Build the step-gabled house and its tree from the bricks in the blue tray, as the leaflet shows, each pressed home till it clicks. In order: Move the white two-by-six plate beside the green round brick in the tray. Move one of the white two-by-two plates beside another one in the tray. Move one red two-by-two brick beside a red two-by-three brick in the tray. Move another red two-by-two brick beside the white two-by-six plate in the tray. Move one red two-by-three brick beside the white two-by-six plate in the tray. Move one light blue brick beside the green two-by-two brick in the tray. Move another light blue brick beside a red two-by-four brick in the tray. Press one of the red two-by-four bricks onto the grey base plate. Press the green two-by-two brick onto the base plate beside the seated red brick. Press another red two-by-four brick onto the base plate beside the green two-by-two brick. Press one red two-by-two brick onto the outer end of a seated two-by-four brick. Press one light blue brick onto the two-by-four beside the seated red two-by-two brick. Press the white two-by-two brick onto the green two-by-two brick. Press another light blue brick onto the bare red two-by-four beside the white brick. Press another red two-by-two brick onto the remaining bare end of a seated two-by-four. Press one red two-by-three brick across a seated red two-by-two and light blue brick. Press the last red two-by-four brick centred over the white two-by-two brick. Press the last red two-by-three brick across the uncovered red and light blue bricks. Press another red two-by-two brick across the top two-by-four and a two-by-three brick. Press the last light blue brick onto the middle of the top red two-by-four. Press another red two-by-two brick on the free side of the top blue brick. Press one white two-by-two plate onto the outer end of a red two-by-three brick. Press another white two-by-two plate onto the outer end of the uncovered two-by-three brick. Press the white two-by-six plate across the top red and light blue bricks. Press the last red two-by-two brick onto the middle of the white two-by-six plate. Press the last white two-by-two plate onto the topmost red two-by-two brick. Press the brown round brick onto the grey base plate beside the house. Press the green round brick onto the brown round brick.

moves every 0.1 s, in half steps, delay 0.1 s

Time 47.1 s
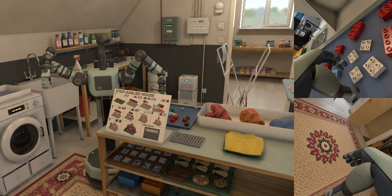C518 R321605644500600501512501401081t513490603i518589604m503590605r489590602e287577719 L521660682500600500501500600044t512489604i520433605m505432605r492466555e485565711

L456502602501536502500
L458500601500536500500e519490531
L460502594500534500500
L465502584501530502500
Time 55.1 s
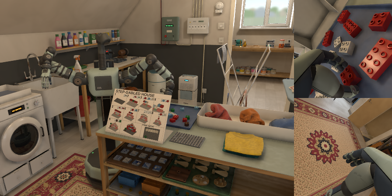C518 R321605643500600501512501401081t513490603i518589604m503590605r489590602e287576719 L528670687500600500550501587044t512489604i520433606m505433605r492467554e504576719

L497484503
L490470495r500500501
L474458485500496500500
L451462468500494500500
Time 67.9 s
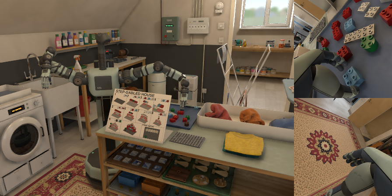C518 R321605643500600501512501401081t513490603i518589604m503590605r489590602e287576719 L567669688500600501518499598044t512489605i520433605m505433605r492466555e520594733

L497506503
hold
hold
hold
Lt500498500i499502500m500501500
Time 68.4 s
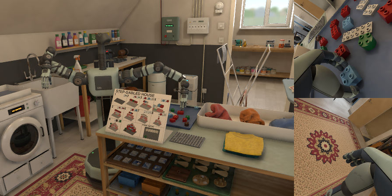C518 R321605643500600501512501401081t513490603i518589604m503590605r489590602e287577719 L566670688500600501518499598044t512489605i520433605m505433605r492466555e520594733

Lt500495500i499505500m500505500
Lt500495500
Lt500495500i500505500m500504500
Lt500495500i500505500m500504500
Lt500496500i500505500m500504500
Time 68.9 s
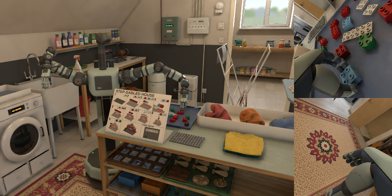C518 R321605643500600501512501401081t513490603i518589604m503590605r489590602e287576719 L566670688500600501518499598033t513484605i520438605m505438605r492466555e520594733

Lt500496500i500505500m500504500
Lt500500499i500501500m500504500
Lt500495499i500502500m500501500
Lt501487497i499505498m500503498r500500498
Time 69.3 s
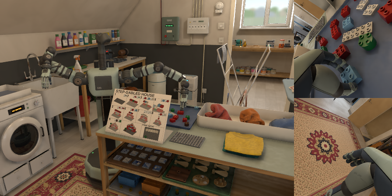C518 R321605643500600501512501401081t513490603i518589604m503590605r489590602e287576719 L566670688500600501518499598029t512483605i520441606m505441605r492466555e520594733

Lt502480495i499509497m500506497
Lt502481495m500508497r500500497
Li499510498
Lr500500498
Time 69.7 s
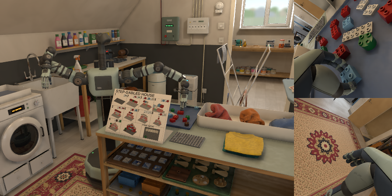C518 R321605643500600501512501401081t513490603i518589604m503590605r489590602e287576719 L566670688500600501518499598027t513480604i520441605m505441604r492466553e520594733

Lr500500498
Lr500500498
hold
L498498501r500500498
L498488501
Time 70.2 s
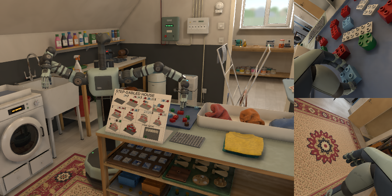C518 R321605643500600501512501401081t513490603i518589604m503590605r489590602e287576719 L566670688500600501518499598027t513480604i520442605m505441604r492466550e520594733

L499478498499498498500
L501466492500486500500r500499498
L503458482500474500500
L506462468499468498500
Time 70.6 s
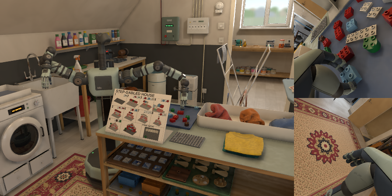C518 R321605644500600501512501401081t513490603i518589604m503590605r489590602e287577719 L567664687500600500511500599027t513480604i520442605m505441604r492465548e517588732

L511474458500464500500
L513486451500462500500r500499499
L515492450500462500500
L513496448502462499500
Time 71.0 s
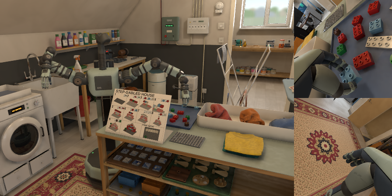C518 R321605643500600501512501401081t513490603i518589604m503590605r489590602e287576719 L570659677500600500484500599026t513480604i520442605m505441604r492464547e513584726

L515498447500464497500
L513500448499464498500
L515502450499462498500
L513508451500464497500
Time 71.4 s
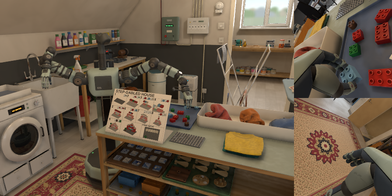C518 R321605643500600501512501401081t513490603i518589604m503590605r489590602e287576719 L574658664500600500454500589026t513480604i520442605m505441604r492464546e509584718

L510516457502468499500
L508520472500474500500
L502518487499482498500
L500510497
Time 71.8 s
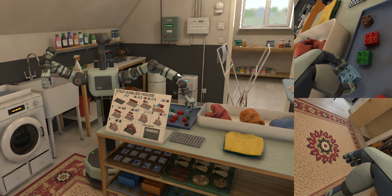C518 R321605643500600501512501401081t513490603i518589604m503590605r489590602e287576719 L576662658499600500439499579026t513480604i520442605m505441604r492464546e507587712

hold
hold
L497500503500500500500
hold
L497506503
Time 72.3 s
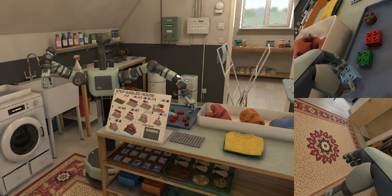C518 R321605643500600501512501401081t513490603i518589604m503590605r489590602e287576719 L576663657500600500437500578026t513480604i520442605m505441604r492464546e507587712

L498516504
L498526504
L498528501
L498522501
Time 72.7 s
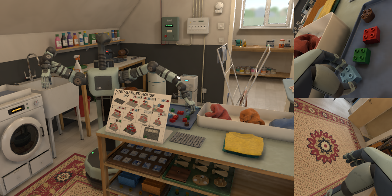C518 R321605643500600501512501401081t513490603i518589604m503590605r489590602e287576719 L576668658500600500437500578026t513480604i520442605m505441604r492464546e508590711

L498514501
hold
hold
hold
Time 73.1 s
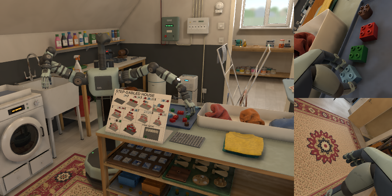C518 R321605643500600501512501401081t513490603i518589604m503590605r489590602e287576719 L576669658500600500437500578026t513480604i520442605m505441604r492464546e508591711

Lt501491498i500505499m500504499
Lt500499500i500501500m500501500
Lt500501500i500499500m500499500
hold
Lt500500499i500499500m500499500
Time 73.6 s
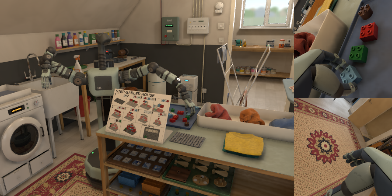C518 R321605643500600501512501401081t513490603i518589604m503590605r489590602e287576719 L576669658500600500437500578030t512483604i520440606m506440605r492464546e508591711

Lt500501500i500499500m500499500
Lt500505500i500494500m500495500
Lt500507500i500492500m500493500r500501504
Lt500505500i500494500r500503505
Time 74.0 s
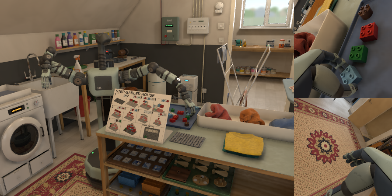C518 R321605643500600501512501401081t513490603i518589604m503590605r489590602e287576719 L576669658500600500437500578038t512486604i520435606m506435605r492464547e508591711

Lr500503506
Lr500501505
Lr500499504
L498494501
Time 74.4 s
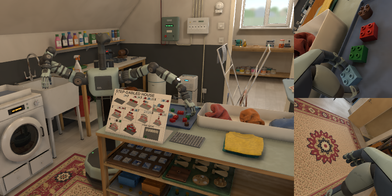C518 R321605643500600501512501401081t513490603i518589604m503590605r489590602e287576719 L576669658500600500437500578044t512489604i520433606m506432605r492467554e508591711

L498484501
L502472509500496500500r500500501
L510460523500490500500
L524462543500482500500
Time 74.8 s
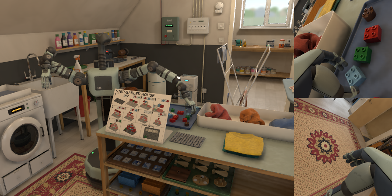C518 R321605643500600501512501401081t513490603i518589604m503590605r489590602e287576719 L577663660500600500435500576044t512489604i520433606m506432605r492466555e507587712

L539478566500476500500
L551492583500474500500
L554498589500472500500
L551500586500474500500
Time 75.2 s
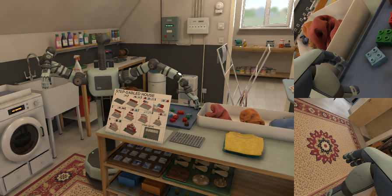C518 R321605644500600501512501401081t513490603i518589604m503590605r489590602e287576719 L589660678499600500420500560044t512489604i520433606m506432605r492466556e510585719

L547500578502476499500
L540500564502478499500
L530504553500482500500
L520508538499488498500
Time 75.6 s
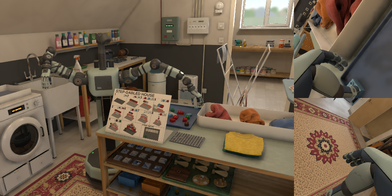C518 R321605643500600501512501401081t513490603i518589604m503590605r489590602e287577719 L596661690499600500413499549044t512489604i520433606m506432605r492466556e514587724

L511512522499492498500
L504510510
L500504503502498499500
hold
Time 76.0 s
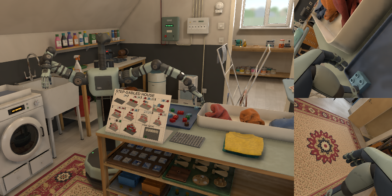C518 R321605643500600501512501401081t513490603i518589604m503590605r489590602e287577719 L598663693500600500411500545044t512489604i520433606m506432605r492466556e515588725

L497500500500500500500
hold
hold
L504502499
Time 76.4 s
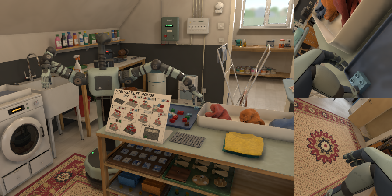C518 R321605643500600501512501401081t513490603i518589604m503590605r489590602e287577719 L598663693500600500411500545044t512489604i520433606m506432605r492466556e515588725

L510504496
L518508493
L522512489
L516516494
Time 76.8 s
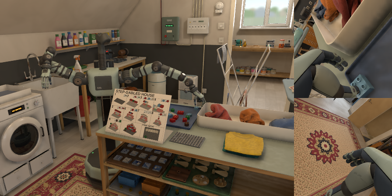C518 R321605643500600501512501401081t513490603i518589604m503590605r489590602e287576719 L602664691500600500411500545044t512489604i520433606m506432605r492466556e517594725

L507516499
L501514502
L497508500
L497504500
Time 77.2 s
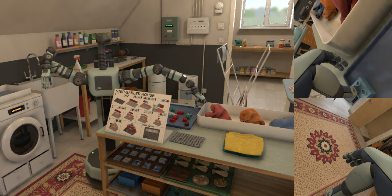C518 R321605644500600501512501401081t513490603i518589604m503590605r489590602e287577719 L603667690500600500411500545044t512489604i520433606m506432605r492466556e518597725

hold
Lt501500501
hold
Lt502499501
L490504498
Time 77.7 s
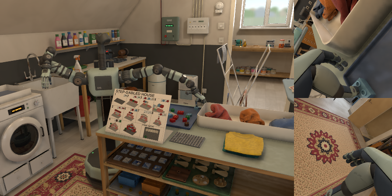C518 R321605643500600501512501401081t513490603i518589604m503590605r489590602e287576719 L603667690500600500411500545044t512489605i520433606m506432605r492466556e518597725

L485504492
L482504489
L485504492t503500500
L490504495
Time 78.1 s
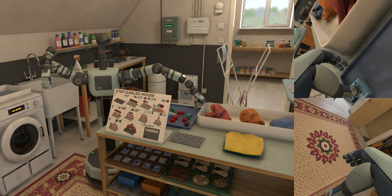C518 R321605643500600501512501401081t513490603i518589604m503590605r489590602e287576719 L601667688500600500411500545043t512488605i520433606m506432605r492466556e517594723

L494504500t503501500
hold
hold
L497492503
L493482504
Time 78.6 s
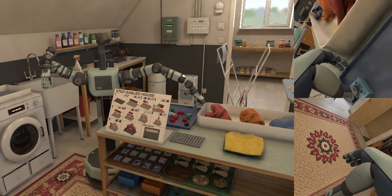C518 R321605644500600501512501401081t513490603i518589604m503590605r489590602e287576719 L600667688500600500411500545043t513488605i520433606m506432605r492466556e516594723

L479476510t500501500
L466478519t499500500
L466486519
L478496514t499500500
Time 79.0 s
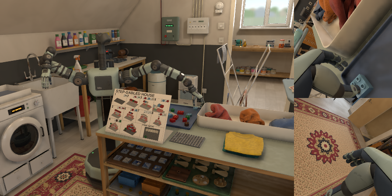C518 R321605643500600501512501401081t513490603i518589604m503590605r489590602e287577719 L596662690500600500411500545044t514489605i520433606m506432605r492466556e512585723

L490502506
hold
L498500501
hold
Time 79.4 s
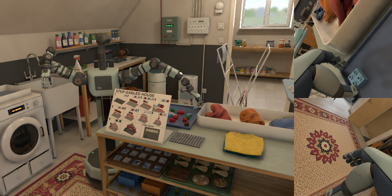C518 R321605643500600501512501401081t513490603i518589604m503590605r489590602e287576719 L594663691500600500411500545044t513489605i520433606m506432605r492466556e512584724

hold
hold
L500510500
L502520499
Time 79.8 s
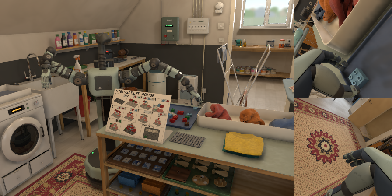C518 R321605643500600501512501401081t513490603i518589604m503590605r489590602e287576719 L594662691500600500411500545044t513489605i520433606m506432605r492466556e512584723

L501526502
L500528503
L497524503
L496516501
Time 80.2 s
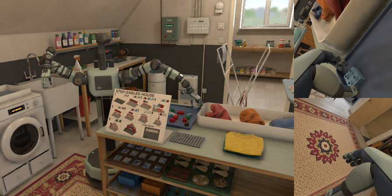C518 R321605643500600501512501401081t513490603i518589604m503590605r489590602e287576719 L594668691500600500411500545044t513489605i520433606m506432605r492466556e514588723

hold
hold
hold
Lt499497500i500504500m500503501
Lt499495500i500505500m500505501
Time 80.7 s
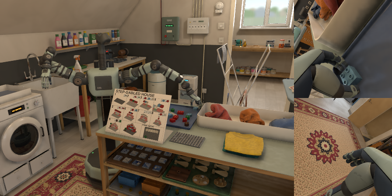C518 R321605643500600501512501401081t513490603i518589604m503590605r489590602e287577719 L594669691500600500411500545043t513489605i520433606m506433605r492466556e514588723

Li500505500m500505500
Lt500495500i500506500m500506500
Lt500495500i500506500m500506500
Lt500495500i500506500m500505500
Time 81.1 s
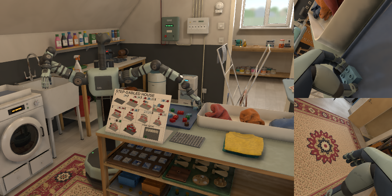C518 R321605643500600501512501401081t513490603i518589604m503590605r489590602e287576719 L594669691500600500411500545030t512483605i520440606m506440606r492466556e514588723

Lt500499500i500502500m500506500
Lt501495499i500503499m500502499
Lt501487497i499506498m500505498r500500498
Lt502480495i499509498m499507497
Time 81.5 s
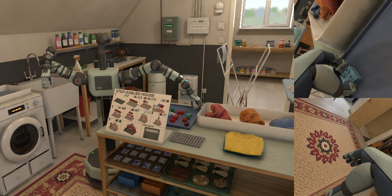C518 R321605643500600501512501401081t513490603i518589604m503590605r489590602e287576719 L594669691500600500411500545028t513482605i520442605m506442606r492466555e514588723

Lt502480495i499509498m499508497r500500497
Lt502480494i499511497m499510496
Lr500500498
Lr500500498
